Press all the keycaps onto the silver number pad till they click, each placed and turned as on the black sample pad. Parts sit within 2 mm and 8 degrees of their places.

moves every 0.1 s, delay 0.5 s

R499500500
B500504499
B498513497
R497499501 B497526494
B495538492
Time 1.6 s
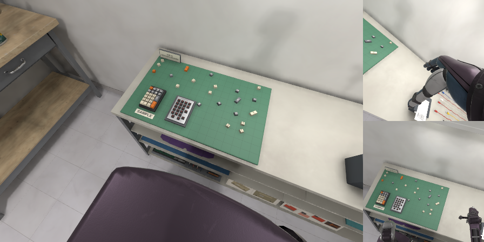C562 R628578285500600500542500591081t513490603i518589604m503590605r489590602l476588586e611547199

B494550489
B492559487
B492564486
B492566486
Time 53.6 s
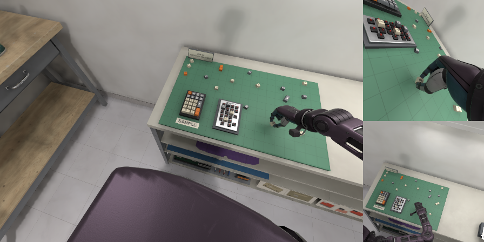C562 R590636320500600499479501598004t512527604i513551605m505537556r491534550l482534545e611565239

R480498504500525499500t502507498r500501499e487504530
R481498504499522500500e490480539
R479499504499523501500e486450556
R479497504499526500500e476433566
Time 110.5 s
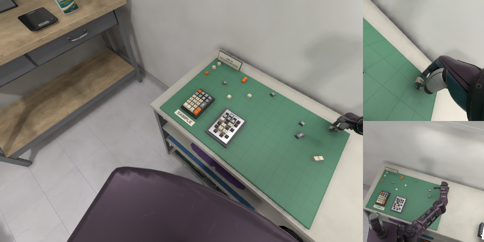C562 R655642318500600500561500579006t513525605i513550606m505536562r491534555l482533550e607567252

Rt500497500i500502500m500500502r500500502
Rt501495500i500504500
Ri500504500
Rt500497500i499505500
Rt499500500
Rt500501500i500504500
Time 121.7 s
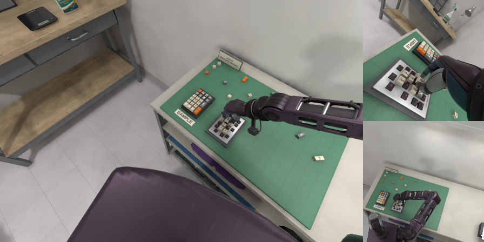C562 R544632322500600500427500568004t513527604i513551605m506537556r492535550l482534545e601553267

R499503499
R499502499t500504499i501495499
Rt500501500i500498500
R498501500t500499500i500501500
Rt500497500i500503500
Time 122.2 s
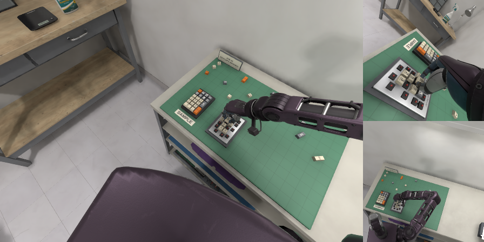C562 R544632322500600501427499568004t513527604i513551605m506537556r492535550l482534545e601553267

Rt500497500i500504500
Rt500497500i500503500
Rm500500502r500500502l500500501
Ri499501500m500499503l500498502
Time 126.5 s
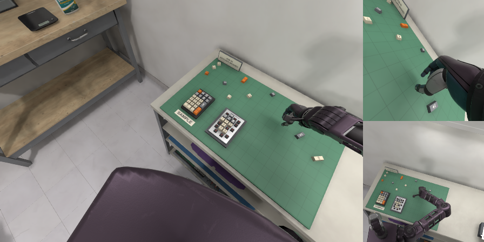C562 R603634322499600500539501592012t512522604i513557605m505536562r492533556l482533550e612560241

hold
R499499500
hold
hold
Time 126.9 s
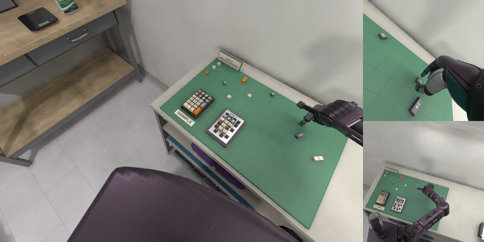C562 R623635323499600500576500565012t512522604i513557605m505536562r492533556l482533550e610563245

hold
hold
R499510500
R500519501
R500520501
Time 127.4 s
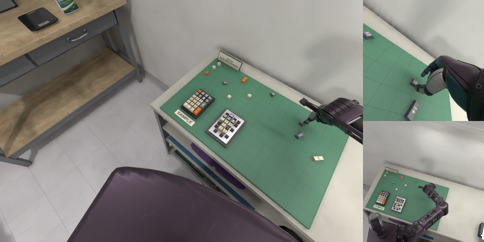C562 R626635323500600500580500560012t512522604i513557605m505536562r492533556l482533550e610564246

R499512501t500504500i500495500
R499505500
Rt500504500i500495500
Rt500504500i500495500
Rt500504500i500495500
Rt500500499i500498500
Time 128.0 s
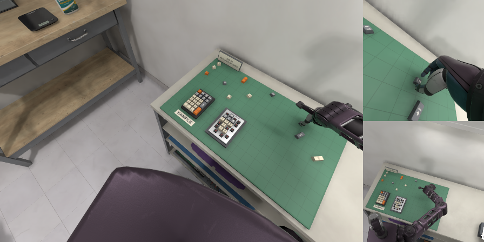C562 R626640323500600500580500560012t512522604i513557605m505536562r492533556l482533550e608567248

Rt501504499i501494498m500500499r500500499l500500499
Rt501505498m500500497r500500497l500500498
Rt501507498i501494498
Rm500500497l500500498
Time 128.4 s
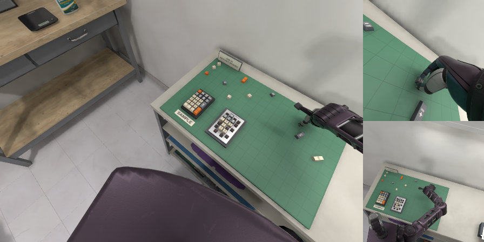C562 R626642323500600500580500560006t513526604i513552606m505536562r492533556l482533550e608568248

R499495500m500500497r500500498l500500498
R499486500r500500498
R494482500500496500500m500500498l500501498
R486487500500491500500e504491493
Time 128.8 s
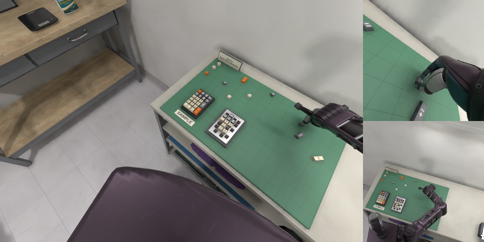C562 R626642323500600500580500560005t513526604i513550605m505536561r492533555l482533549e608567248

R472493500500481500500t500506499m500501499r500501499e504493493
R459495501500472500500e505491490
R449495501500464500500
R445494502500462501500
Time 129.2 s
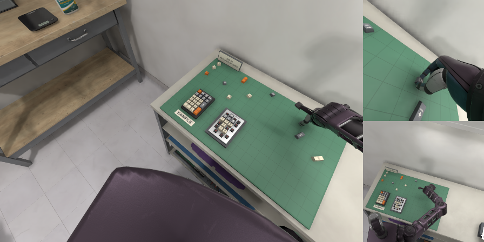C562 R626641324500600500580500560004t513527604i513550605m505537557r492533552l482533547e608567248

R444494502500461501500t501507498r500501499
R444494502500461501500
R443494502500461500500e499487510
R443494502500461500500
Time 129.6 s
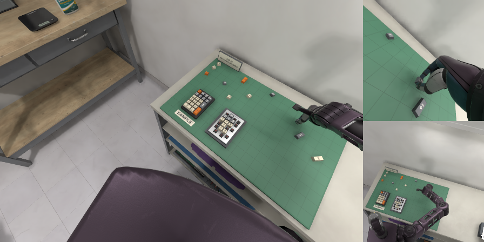C562 R617637324500600500564500576005t513527604i513550605m505537556r492534551l482534545e610563245

R443494503500461500500
R444495503500461501500
R444496502500461501500e488485532
R444497502500461500500e486493531
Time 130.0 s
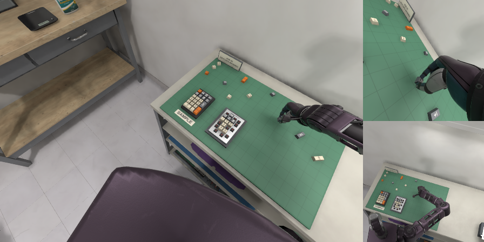C562 R599635324500600500526500597005t513527604i513550605m505537556r492535550l482534545e611561244

R450499502500465500500e486502527
R460501501500473500500e488507521
R475502501500483501500e492509513
R488501500
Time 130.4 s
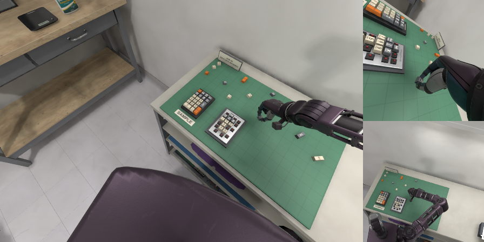C562 R575632325500600500468500595004t513527604i513551605m505537556r492535550l482534545e609554252

R496500499
hold
hold
hold
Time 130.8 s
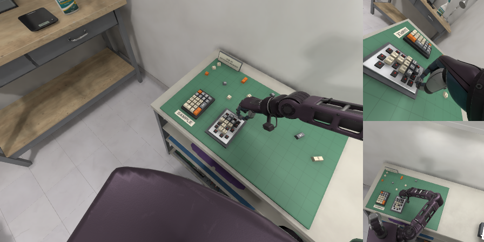C562 R557633326500600500430500571004t513527604i513551605m505537556r492535550l482534545e604554262

hold
hold
R499501500500500499500
R499502500
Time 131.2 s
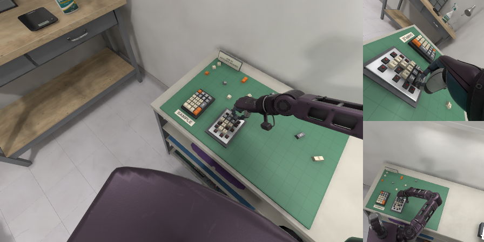C562 R554633325499600500425499566004t513527604i513551605m505537556r492535550l482534545e603555264

R498502500
R498502500t501504499i501495499
R499502500t500501500i500498500
Rt500499500i500501500
Rt500497500i500503500
Rt500496500i500505500
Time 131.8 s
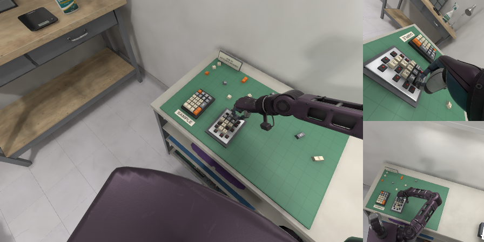C562 R554633326500600500425500566004t513527604i513551605m505537556r492535550l482534545e603555264

hold
Rm500500502r500500502l500500501
Rm500499503r500499504
Rm500499504
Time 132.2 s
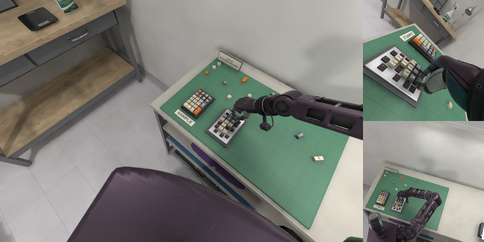C562 R554634326500600500425500566006t513526605i513552606m505537556r492535550l482534545e603556264

Rm500499503r500499503l500500501
Rm500500503l500500501
Rr500500502l500500501
R499498499499500499500l500500501
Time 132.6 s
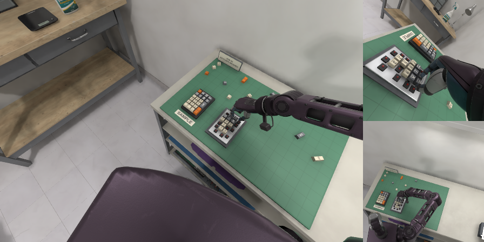C562 R554634326500600500425500566012t513523605i513556606m505537557r492535551l482534546e603556264

R500496498498500498500m500500501l501499503
R503494497496500495500
R508495494494500493500
R509497494494500493500
R505500496
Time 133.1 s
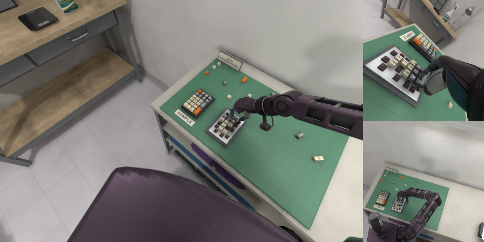C562 R554634326500600500425500566012t513522605i513557606m505536561r492534555l482534547e603556264

R501503498
R499507499
R499508499
R499508499i499500499
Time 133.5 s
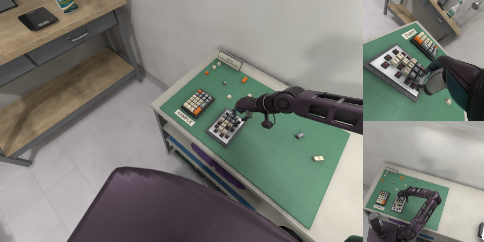C562 R557632324506600494425509566012t513522605i513557606m505536562r492534556l483533550e602553265

R500509499499500499500i499502500
hold
hold
R501507498i499504501
